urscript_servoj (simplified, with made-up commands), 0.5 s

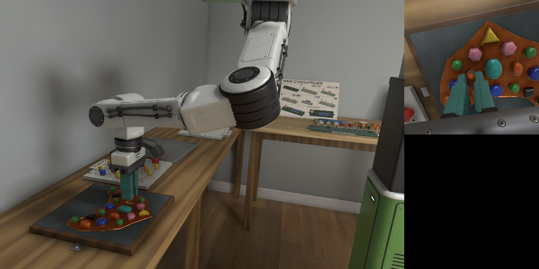R joints -96 67 108 106 -63 -81 -14, 630 225 54, 0 0 -100, 2 100 0, 14. Torso joints 541. Base. Camera 279 904 431, 22 -94 -27, -97 -25 5
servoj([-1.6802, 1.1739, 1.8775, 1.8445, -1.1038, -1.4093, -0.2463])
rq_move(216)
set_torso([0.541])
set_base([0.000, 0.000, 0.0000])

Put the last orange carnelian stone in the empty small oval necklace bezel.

servoj([-1.6790, 1.1540, 1.8950, 1.8182, -1.0829, -1.3894, -0.2319])
rq_move(255)
set_base([0.000, 0.000, 0.0003])
